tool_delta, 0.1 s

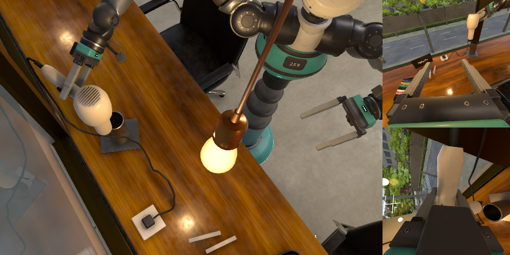R -280 755 407, -44 48 -76, 13 87 47, 48. L 356 720 305, -90 33 -29, -29 4 95, 80. Camera 1084, 6 92 39, 100 -6 0

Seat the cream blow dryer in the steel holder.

R500500495501497499490 L500500500
